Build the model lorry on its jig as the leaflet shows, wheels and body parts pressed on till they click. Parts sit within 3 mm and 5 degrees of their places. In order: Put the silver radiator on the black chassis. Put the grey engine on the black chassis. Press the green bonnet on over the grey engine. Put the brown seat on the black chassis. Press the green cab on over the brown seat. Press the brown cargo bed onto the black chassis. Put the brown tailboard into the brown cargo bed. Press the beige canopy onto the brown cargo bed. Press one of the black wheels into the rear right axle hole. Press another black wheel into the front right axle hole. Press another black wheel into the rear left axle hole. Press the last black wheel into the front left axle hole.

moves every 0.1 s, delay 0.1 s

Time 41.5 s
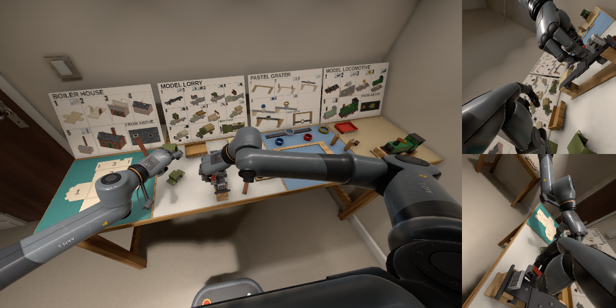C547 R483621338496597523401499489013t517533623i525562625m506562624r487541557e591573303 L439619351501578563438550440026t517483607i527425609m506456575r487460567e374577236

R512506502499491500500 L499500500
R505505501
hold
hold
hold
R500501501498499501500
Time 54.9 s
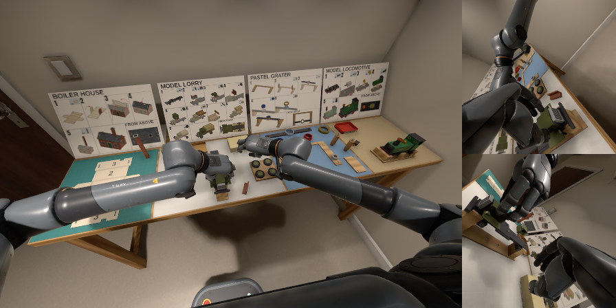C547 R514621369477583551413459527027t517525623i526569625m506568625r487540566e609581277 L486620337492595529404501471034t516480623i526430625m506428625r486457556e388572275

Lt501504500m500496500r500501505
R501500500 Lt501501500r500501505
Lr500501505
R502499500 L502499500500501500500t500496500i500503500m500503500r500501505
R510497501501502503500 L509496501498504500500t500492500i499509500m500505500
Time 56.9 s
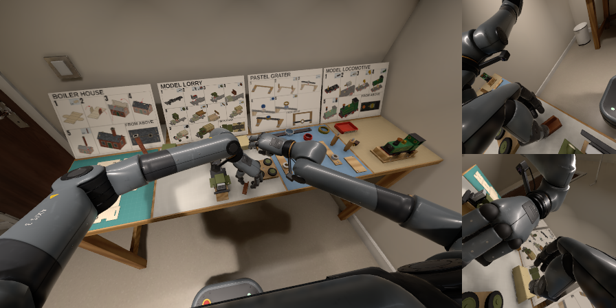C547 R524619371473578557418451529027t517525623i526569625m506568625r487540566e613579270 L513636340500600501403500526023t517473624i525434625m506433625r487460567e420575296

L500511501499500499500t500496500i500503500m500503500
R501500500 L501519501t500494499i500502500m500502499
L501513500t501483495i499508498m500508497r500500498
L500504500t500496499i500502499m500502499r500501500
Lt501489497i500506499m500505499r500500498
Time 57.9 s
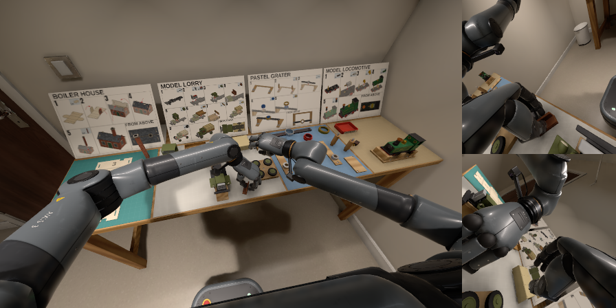C547 R525619371473578557418451529027t517525623i526569625m506568625r487540566e613578270 L513642340501600500403501526009t517464622i525439624m506439624r487459566e422577295

R499500499 L499499500t500497501
Lt500496500i499506500m500505500e500496502
Lt500496500i499506500m500505500
Lt500495500i499506500m500505500
L500500500i500505499m500505500
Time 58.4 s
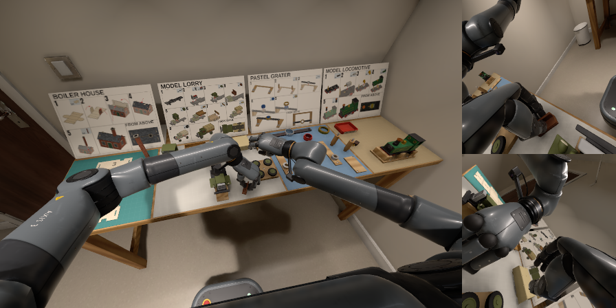C547 R524619371473578557418451529027t517525623i526569625m506568625r487540566e613579270 L513642340501600500403501526004t517464623i524444625m506443625r487460567e422577295

Lt501496499m500502499
Lt502489496i500506497m500504497r500500497
Lt502481492i499509496m500507495
Lt502481492i499510496m500508496r500500497
L499495500500498500500t502481493i499512496m500509496r500500497
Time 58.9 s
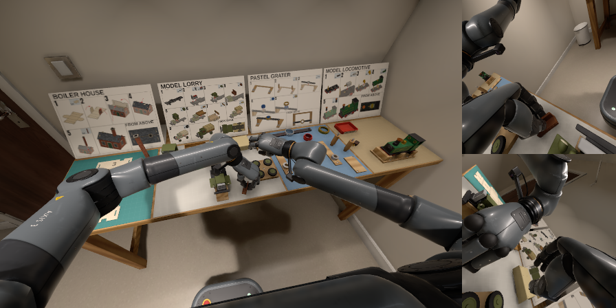C547 R524619370473578557418451529027t517525623i526569625m506568625r487540566e613579269 L513642340501600500403501525000t517462623i524445625m506445624r487460564e422577295

L498485500500495500500r500500497
L496480501500490500500r500500497
L495482502500485500500r500500497
L494485503500482499500
L493486503500481499500t503481492r500499497
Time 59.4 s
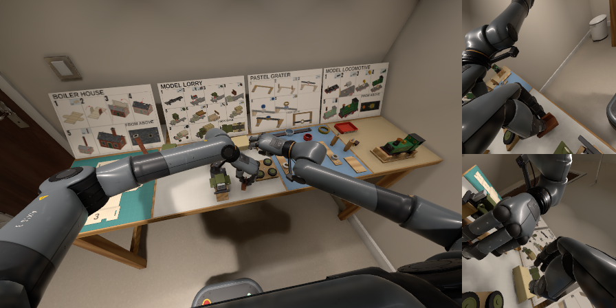C547 R524619371473578557418451529027t517525623i526569625m506568625r487540566e613579270 L511634341501600500400500507000t516462623i524446625m506446624r487460560e416574295

L493486502500482500500
L493486502501482500500
R501500500 L494487503501481499500r500499499
L494487503500481499500
L493486502500481500500
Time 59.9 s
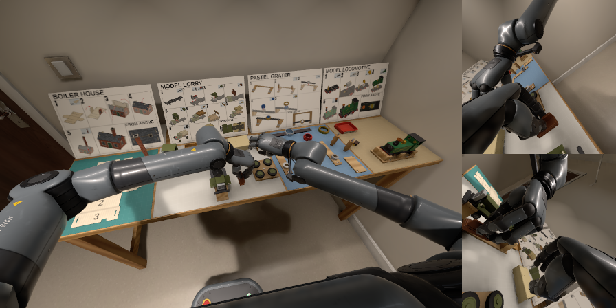C547 R525619371473578557418451529027t517525623i526569625m506568625r487540566e613578270 L507626343501600502404502471000t516462623i524446625m506446624r487458557e407573291

L493486502500481500500
L494486502500481499500
R498499500501501500500 L493487503500481500500
L492487503501482500500
R500500500 L492487503501482500500
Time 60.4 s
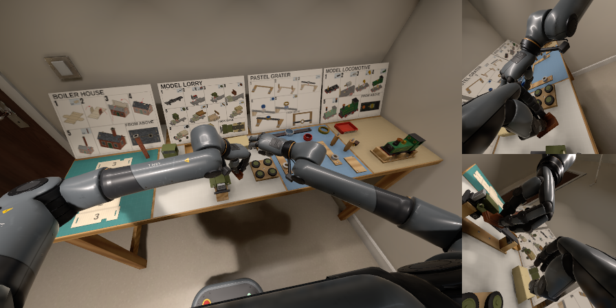C547 R524619371474577557418450530027t517525623i526569625m506568625r487540566e613580269 L503618344501600503421502439000t516462623i524446625m506446624r487458557e403574288

L492490503500481500500
L491492504500481500500e499502499
L489494505500481500500e499502499
L488496505500481500500e500504498
L487498505500482500500
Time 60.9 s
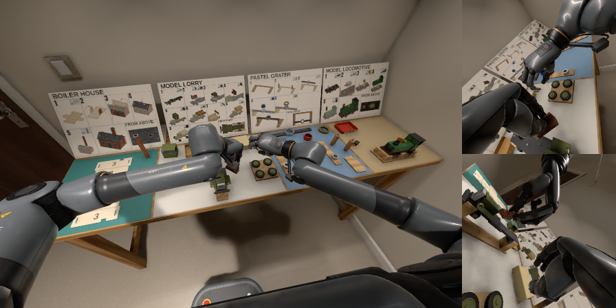C547 R524619371474577558418450530027t517525623i526569625m506568625r487540566e612580269 L497613346501600503449503414000t516462623i524446625m506446624r487458557e402576286

L486499506501482500500
L486500506501481500500
L486502506500481500500
L486503506500481500500
L487504506501481500500
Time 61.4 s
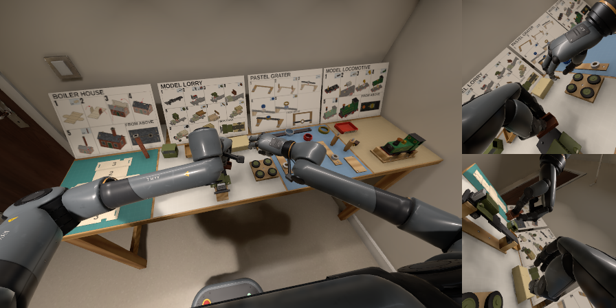C547 R524619371474577558418450530027t517525623i526569625m506568625r487540566e613580269 L490613350500600504482504402000t516462623i524446625m506446624r487458557e403579285

L488506505501481500500
L488508504500482500500e506505501
L489511504500484500500e506504501
L492514504500488500500
L495512502500493500500
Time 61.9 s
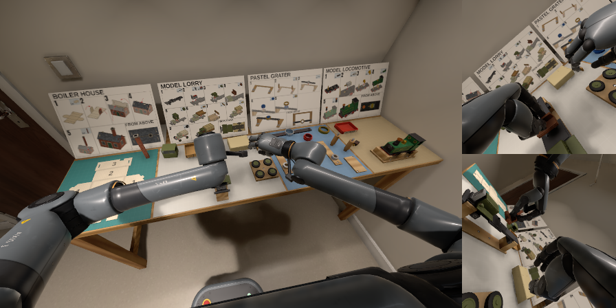C547 R524619371474577558418450530027t517525623i526569625m506568625r487540566e613580269 L483618352500600505516505401000t516462623i524446625m506446624r487458557e406583285

L498505500500497501500
L500501500
hold
hold
L500502498500500499500
L500503497500499499500
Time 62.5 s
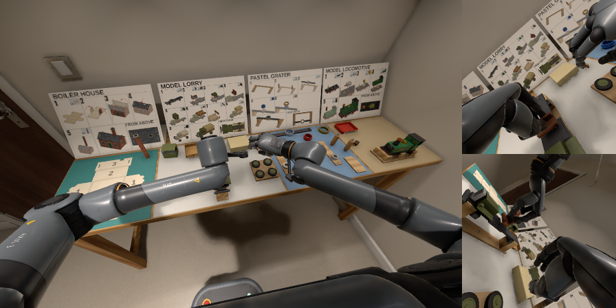C547 R524619371474577558418450530027t517525623i526569625m506568625r487540566e612580269 L482620353498600505520505402000t516462623i524446625m506446624r487458557e407584284

L500503498
L501504499
L500505500
L500505500
L500504500
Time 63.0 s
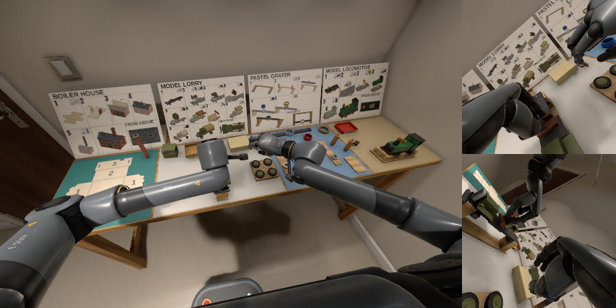C547 R524619371474577558418450530027t517525623i526569625m506568625r487540566e612580269 L482622352499600505521505402000t516462623i524446625m506446624r487458557e407586284

L500504500
hold
hold
hold
L500502500t502486495i499509496m500506497
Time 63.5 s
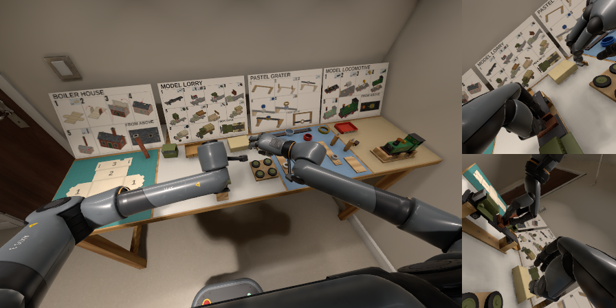C547 R524619371474577558418450530027t517525623i526569625m506568625r487540566e613580269 L483624352499600505521505402000t516462623i524446625m506446624r487458557e408586283

Lt501495499i500503499m500502499
Lt500501500i500499500m500499500
Lt500501500i500499500
Lt500501500i500498500m500498500
L500501500t500502500i500497500m500497500
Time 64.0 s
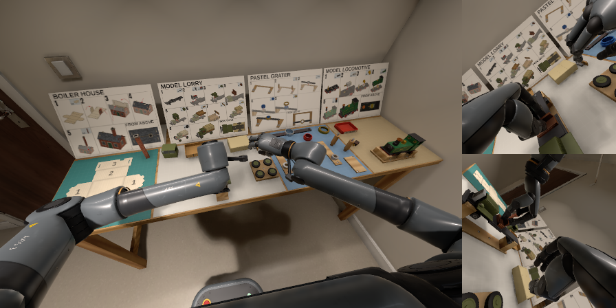C547 R524619371474577558418450530027t517525623i526569625m506568625r487540566e613580269 L483624352499600505521505402003t516464623i524445625m506445625r487458557e408586283

Lt500506500i501493500m500494500r500501502
Lt501507500r500501505
Lt501507500r500501505
Lt501506500r500501506
Li500500499r500501505
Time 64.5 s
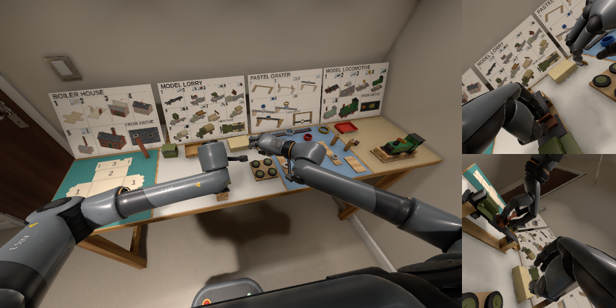C547 R524619371474577558418450530027t517525623i526569625m506568625r487540566e613580269 L483624352499600505521505402016t517470623i525438625m506439625r487459562e408586283

Lt500498500
Lt500496501r500500502
hold
L500497500r500500501
L500490500
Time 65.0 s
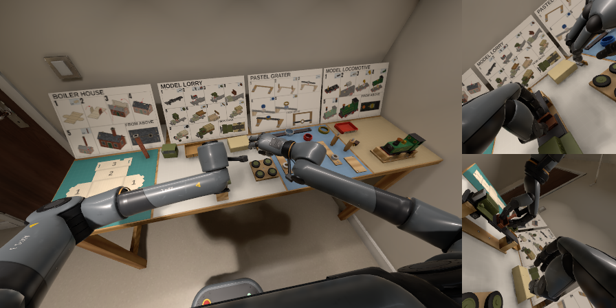C547 R524619371474577558418450530027t517525623i526569625m506568625r487540566e613580269 L483624352499600505521505402014t517469624i525438624m506438625r487460566e408586283

L499483500
L500487499
hold
L500500500
hold
L498500501499501500500t499502499i500498500m500497500
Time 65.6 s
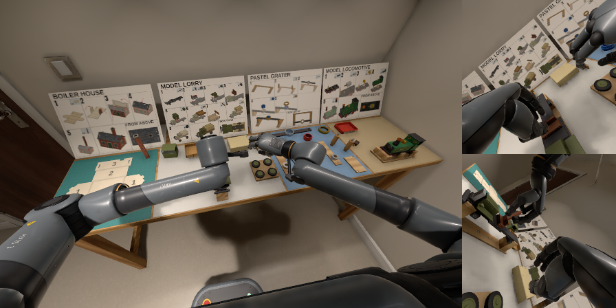C547 R524619371474577558418450530027t517525623i526569625m506568625r487540566e613580269 L483619352499600505521505402014t517468624i525438624m506438625r487460567e407585284

L491497504498505502500t499508499i501492500m500492500
L482494508497510504500t500513500i501487501m500487500
L473490511495513504500t500517500i502484500m500484500e478480497
L466486514494516504500t500518500i502483500m500482500
L465486515494517503500t500519500i502482500m500482500
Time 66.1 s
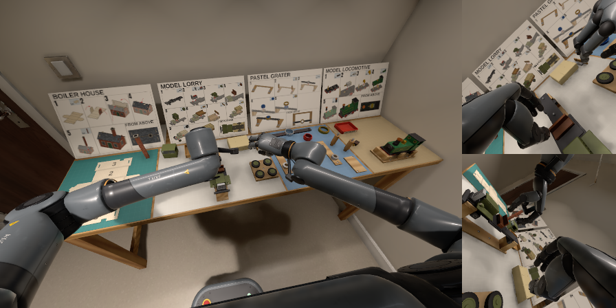C547 R524619371474577558418450530027t517525623i526569625m506568625r487540566e612580269 L475617355495600500508500400038t517480624i526426625m506426625r487460567e401580283

L465489514494517503500t500518500i502483500m500483500
L466493514495517503500t500512500
L466497514496518502500
L466500514497518501500i500499500
L466503515498518501500
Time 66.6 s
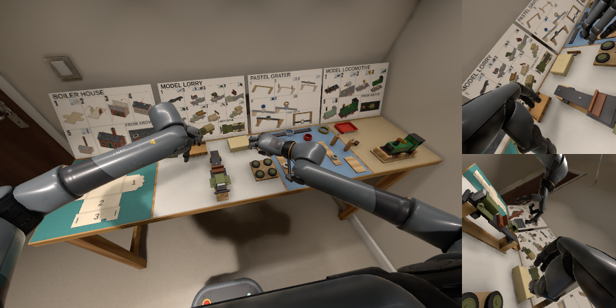C547 R524619371474577558418450530027t517525623i526569625m506568625r487540566e612580269 L456612363488599492475489404083t517503624i528404625m506404625r487460567e391570279

L467508514499519501500
L468510513501518501500
L470513512502518501500
L473514511504518500500
L477514511506518500500
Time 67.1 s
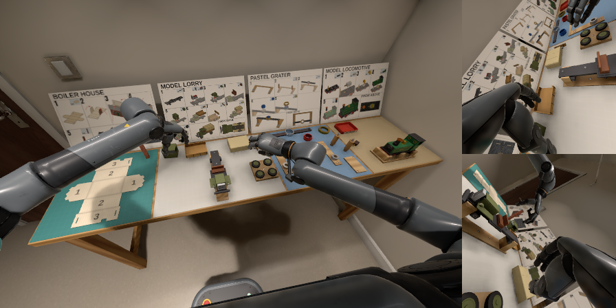C547 R524619371474577558418450530027t517525623i526569625m506568625r487540566e613580269 L438617370484599496443488419084t517503624i528404625m506403625r487460567e386567275

L479513510507517501500
L482512509508516501500
L486511508508516501500
L489509508509516502500
L492507508510516502500
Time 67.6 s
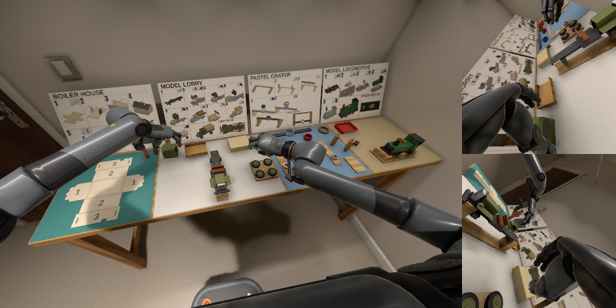C547 R524619371474577558418450530027t517525623i526569625m506568625r487540566e613580269 L427624376485598515420496441084t517503624i528404625m506403625r487460567e385568273

L493505507511515502500e499502499
L494504506511515503500e498500497
L495502506512514503500
L497501505512514503500
L499500505512514504500
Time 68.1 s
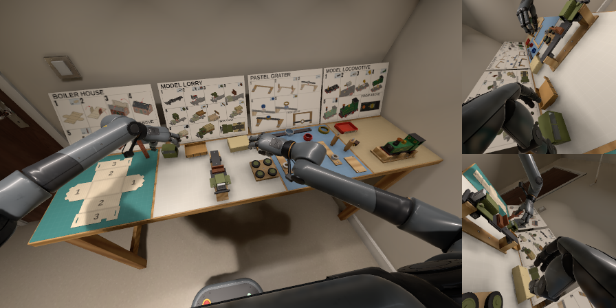C547 R524619371474577558418450530027t517525623i526569625m506568625r487540566e613580269 L423626381488592538406502466084t517503624i528404625m506403625r487460567e385570272

L500500505512513504500
L498505506509510503500
L495510507505507502500
L497508504502504501500
hold
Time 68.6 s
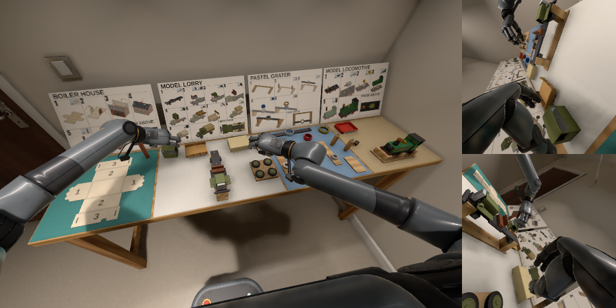C547 R524619371474577558418450530027t517525623i526569625m506568625r487540566e613580269 L422628385493582556401500487084t517503624i528404625m506403625r487460567e386573272

hold
hold
hold
L500510502t500498500i500503500m500503500
L500520503501501501500i500501500m500501500
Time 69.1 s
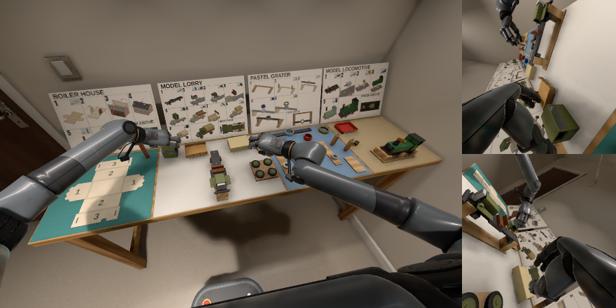C547 R524619371474577558418450530027t517525623i526569625m506568625r487540566e613580269 L422629385493582557401500489084t517503624i528404625m506403625r487460567e386574272

L500523504t500492501i500504501m500504500r500500498
L499521505t500497500i500502500r500499500
L499518504t500494501i500504500m500504500r500500499
L500514503t500502499i500499499m500501500r500500501
L500508502t500497500i500501500m500502500
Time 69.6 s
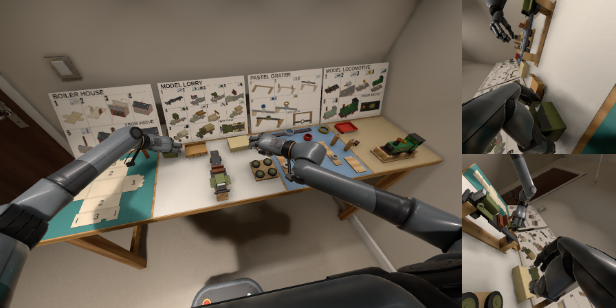C547 R524619371474577558418450530027t517525623i526569625m506568625r487540566e613580269 L422640387493582557401499490073t517498624i528408625m506408625r487459566e391579274

Lt500502499i500499500m500499500
hold
hold
Lt500495500i500504500m500505500
Lm500505500
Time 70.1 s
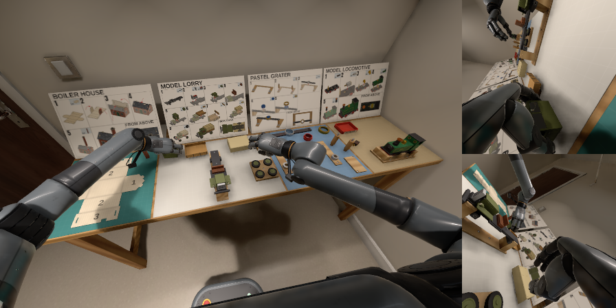C547 R524619371474577558418450530027t517525623i526569625m506568625r487540566e613580269 L422642388493582557401499490074t517498623i528408625m506408625r487460567e392579275

Lt500494500i500504500m500505500
Lt500495500i500504500m500505500
Lt500496500i500504500m500505500
Lt500501500i500504500m500501500
Lt500499500i500499500
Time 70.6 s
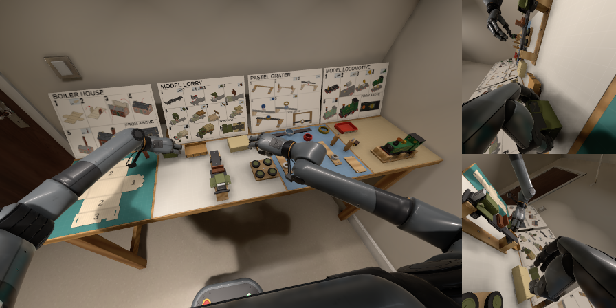C547 R524619371474577558418450530027t517525623i526569625m506568625r487540566e613580269 L422642388493582557401499490062t517492624i527414625m506414625r487460567e392579275

Lt501482499i500507500m500508499r500500499
Lt502465494i499515499m500516497r500500497
Lt504455488i498523497m500523494
L502493499r500500497
L506482496t504456487i498525496m500525493r500500497
L513472491r500500497e485486492
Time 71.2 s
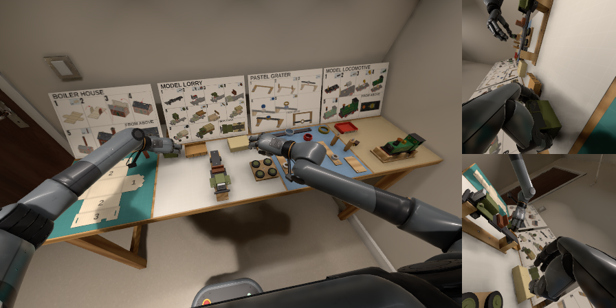C547 R524619371474577558418450530027t517525623i526569625m506568625r487540566e613580269 L422641388493582557401499489058t516489624i527415625m506415625r487460564e392579275

L522467485500499500500t505456487m500525494r500500497
L528464481499498500500
L530465480r500499497
L530465480500499499500
L530465480500498499500
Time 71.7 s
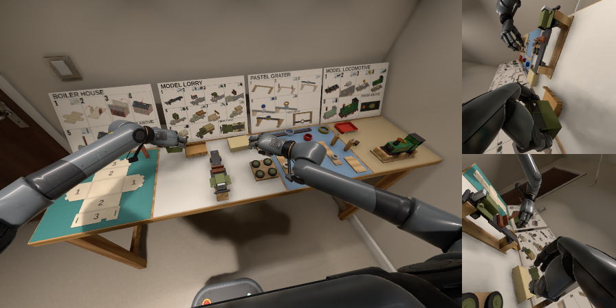C547 R524619371474577558418450530027t517525623i526569625m506568625r487540566e613580269 L434623380492582557401499487057t516489624i527415625m506415624r487459559e384571270

L532469479500498500500m500524494r500499498
L535477477500498500500
L539487474
L541497473499499500500
L542503473499498500500
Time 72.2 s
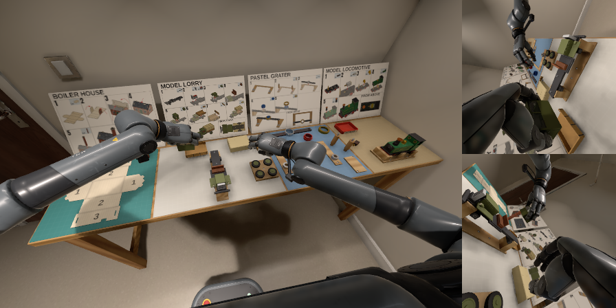C547 R524619371474577558418450530027t517525623i526569625m506568625r487540566e613580269 L453608367490582557401499484057t516489624i527415625m506415624r487458556e381569267

L541505473
L541506472500499499500
L542507472500498499500
L536509476
L525513484
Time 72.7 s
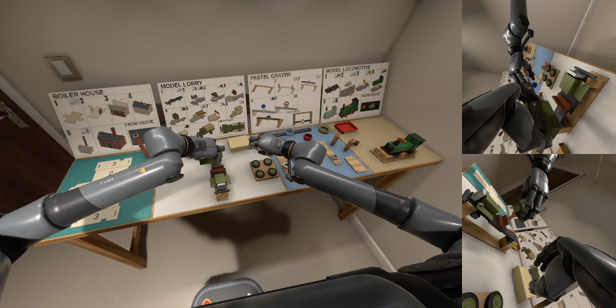C547 R524619371474577558418450530027t517525623i526569625m506568625r487540566e613580269 L476611352488582556402500480057t516489624i527415625m506415624r487458556e388580269

L514512491
L504506497t507456487r500499500
L500502499500500500500
hold
hold
